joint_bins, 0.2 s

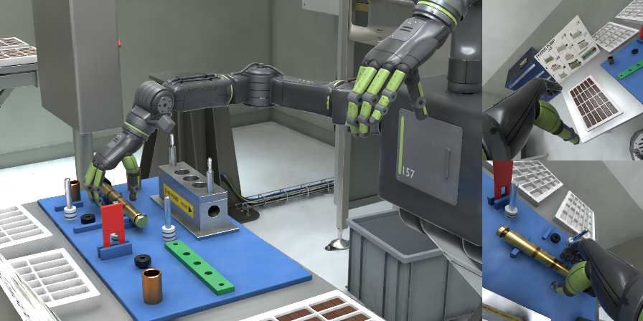R joints 87 74 -83 89 79 -59 17, 536 -447 39, -1 1 -100, 100 0 -1, 55, tips 15 12 125, 21 82 126, 4 82 126, -12 82 122, -28 85 109. L joints -3 137 47 108 122 -77 47, 372 208 343, 0 0 -100, -100 0 0, 96, tips 15 12 123, 21 -106 124, 4 -106 125, -13 -107 122, -28 -104 102. Torso joints 360. Base. Camera 1031 991 625, -46 -83 -32, -87 49 -1

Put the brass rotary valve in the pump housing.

128 128 128 128 128 128 128 142 128 130 128 128 126 128 128 126 128 128 126 128 128 126 128 128 128 128 128 128 128 128 255 128 128 128 128 128 128 128 128 128 128 128 128 128 128 128 128 128 128 128
